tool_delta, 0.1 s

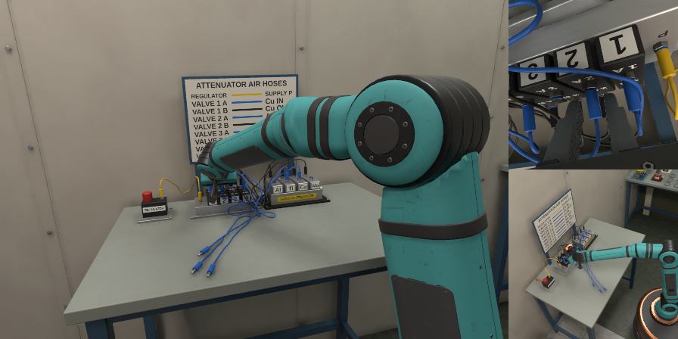R -125 288 964, -4 58 82, -100 1 -6, 24. Camera 380, -1 24 97, 100 4 0

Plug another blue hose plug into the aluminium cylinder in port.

R502500490500500500500
